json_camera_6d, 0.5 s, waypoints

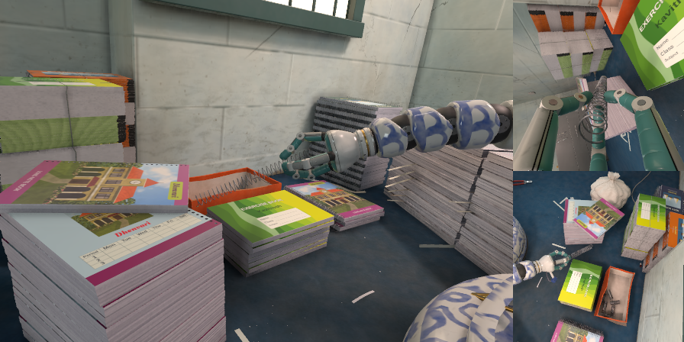R 67 -15 713, -95 26 17, 19 93 -32, 18, tips 0 -18 145, 16 9 145, -12 8 144. Camera 480, 9 -94 -33
{"arm": {"position": [0.067, -0.015, 0.713], "rotation": [0.244, 0.274, 0.930, 0.191, 0.927, -0.323], "gripper": 0.018, "thumb": [0.000, -0.018, 0.145], "index": [0.016, 0.009, 0.145], "middle": [-0.012, 0.008, 0.144]}}

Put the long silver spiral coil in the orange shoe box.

{"arm": {"position": [0.067, -0.015, 0.713], "rotation": [0.209, 0.114, 0.971, 0.229, 0.960, -0.162], "gripper": 0.003, "thumb": [0.001, -0.008, 0.141], "index": [0.003, 0.001, 0.139], "middle": [-0.003, 0.001, 0.138]}}
